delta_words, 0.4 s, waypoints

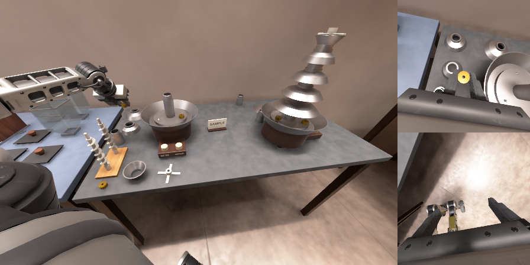R 445 212 49, 0 100 0, 85 0 -52, 110. L -350 273 572, -6 77 64, 100 1 8, 26. Base. Head 31 38. Camera 466, 0 61 79, 100 0 0

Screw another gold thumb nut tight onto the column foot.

L right 144 up 1 near 21 tipnear 1 cw 18 close 26 B500500500
